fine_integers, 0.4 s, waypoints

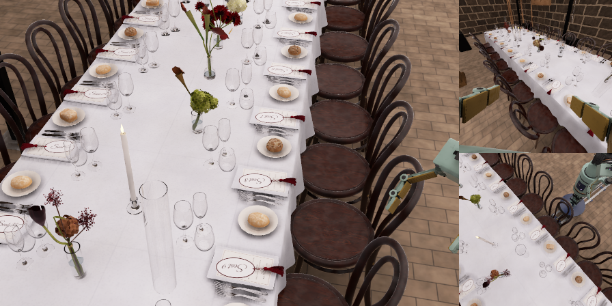R 528 336 583, 46 62 -63, 73 -67 -13, 176. Base. Camera 840 1269 1574, 14 -74 -65, -98 -19 1
52802,33555,58281,-23151,-9301,-10123,17597,0,0,0

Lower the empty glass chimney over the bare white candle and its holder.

52802,33555,58281,-23151,-9301,-10123,17597,4140,2,7
